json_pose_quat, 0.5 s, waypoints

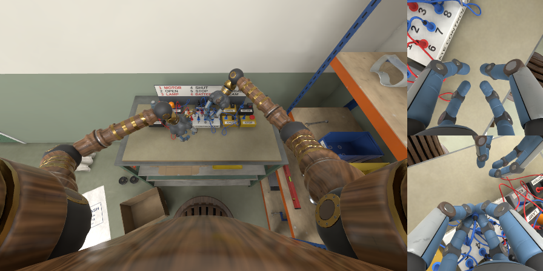R 663 -29 180, -39 52 -76, 90 38 -20, 7, tips 0 -13 179, 13 0 179, 1 14 180, -13 0 180. L 571 91 145, 16 -32 -93, -31 -91 26, 33, tips 0 26 179, 27 0 179, 0 -27 179, -27 0 179. Base. Head 0 60. Camera 106 1 920, 50 0 -87, 0 -100 0
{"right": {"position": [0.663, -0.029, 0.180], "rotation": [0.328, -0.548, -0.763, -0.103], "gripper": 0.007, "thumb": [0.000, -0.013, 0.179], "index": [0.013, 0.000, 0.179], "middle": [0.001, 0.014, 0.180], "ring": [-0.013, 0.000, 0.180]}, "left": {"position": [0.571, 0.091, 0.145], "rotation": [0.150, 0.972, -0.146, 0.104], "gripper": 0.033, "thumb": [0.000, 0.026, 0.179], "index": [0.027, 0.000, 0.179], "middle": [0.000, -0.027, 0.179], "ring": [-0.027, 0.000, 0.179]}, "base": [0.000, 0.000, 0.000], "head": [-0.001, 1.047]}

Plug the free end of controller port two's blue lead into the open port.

{"right": {"position": [0.752, -0.096, 0.183], "rotation": [0.148, -0.775, -0.614, -0.021], "gripper": 0.000, "thumb": [0.000, 0.010, 0.164], "index": [-0.019, 0.000, 0.156], "middle": [0.000, -0.020, 0.155], "ring": [0.020, 0.000, 0.156]}, "left": {"position": [0.570, 0.091, 0.145], "rotation": [-0.002, 0.989, -0.148, -0.005], "middle": [0.000, -0.026, 0.178], "ring": [-0.026, 0.000, 0.179]}, "head": [0.001, 1.048]}
